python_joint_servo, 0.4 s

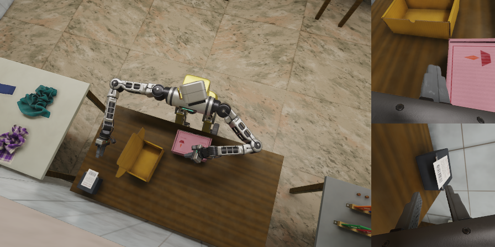R joints 86 88 -95 99 -127 20 -50, 550 -497 898, 90 -4 -42, 42 -2 91, 40. L joints 59 57 -51 130 91 -59 146, 382 69 917, 23 -74 -63, -94 0 -34, 0. Torso joints 281. Base. Camera 645 241 2440, -29 -15 -94, -31 95 -6
right.servo_j([1.498, 1.544, -1.653, 1.722, -2.219, 0.358, -0.879])
right.gripper.move(0.040)
left.servo_j([1.027, 1.000, -0.894, 2.264, 1.586, -1.023, 2.553])
left.gripper.move(0.000)
torso.move(0.281)
base.move(0.000, 0.000, 0.000)

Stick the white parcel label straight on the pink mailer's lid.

right.servo_j([1.487, 1.314, -1.648, 1.420, -2.096, 0.324, -0.991])
left.servo_j([1.027, 1.001, -0.893, 2.266, 1.587, -1.023, 2.554])
